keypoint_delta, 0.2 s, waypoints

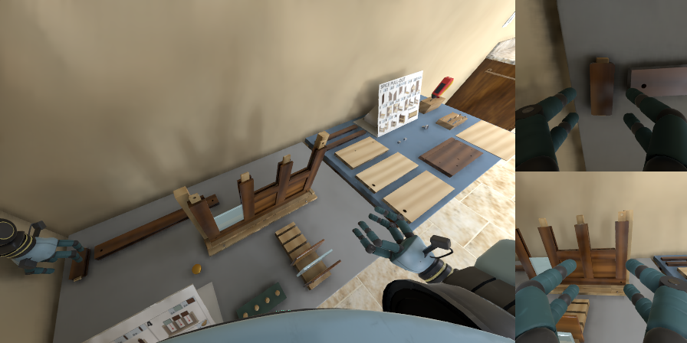R 302 443 193, -58 9 81, 82 7 57, 60, tips 19 -38 131, 19 38 131, -19 38 131, -19 -38 131. L -643 630 142, 0 100 0, 90 0 43, 60, tips 19 38 131, 19 -38 131, -19 -38 131, -19 38 131. Base. Camera 1463, 0 77 64, 100 0 0

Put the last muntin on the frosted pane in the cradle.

R500500500496500498503500503t500499501i500500500m500501500r500499500 L501526501491499496507499504t500495500i500505500m500505500r500495500 B500500500
